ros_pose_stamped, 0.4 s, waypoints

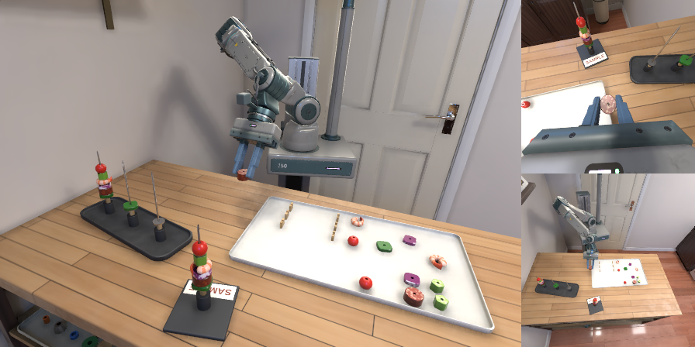R 622 -166 176, 52 -24 -82, -42 -91 0, 27. Camera 1259 -88 471, -90 -5 -42, -7 100 3
pose: {position: {x: 0.6216, y: -0.1663, z: 0.1755}, orientation: {x: 0.931, y: -0.206, z: 0.295, w: 0.063}}
gripper: {position: 0.0267}

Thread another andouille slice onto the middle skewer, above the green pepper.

pose: {position: {x: 0.6182, y: -0.2753, z: 0.1943}, orientation: {x: 0.890, y: -0.339, z: 0.283, w: 0.108}}
gripper: {position: 0.0256}
